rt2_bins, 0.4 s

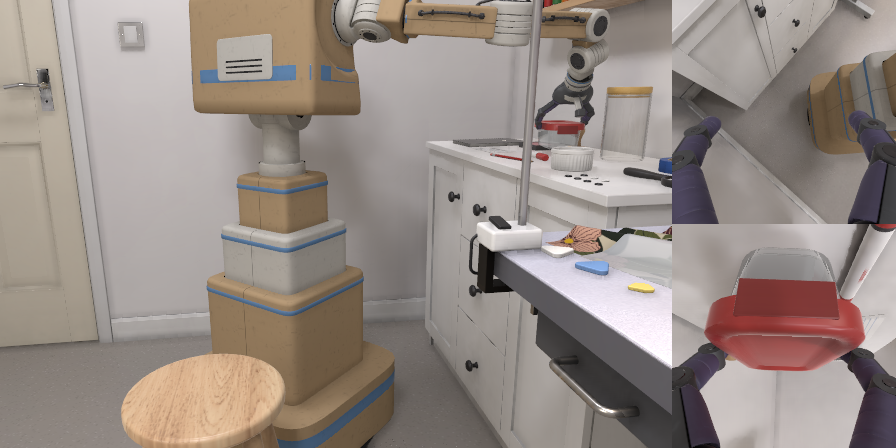R 467 -589 885, 60 36 -71, -50 86 0, 91, tips 0 -54 147, 0 53 147. L 409 103 941, -2 -56 -83, -100 5 -1, 119, tips 0 68 146, 0 -67 147. Camera -1031 -978 979, 77 59 -24, 61 -79 -2

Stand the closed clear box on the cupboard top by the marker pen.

0 128 128 116 128 128 128 101 128 128 128 128 128 128 128 128 128 128 128 128 14 128 128 128 128 128 128
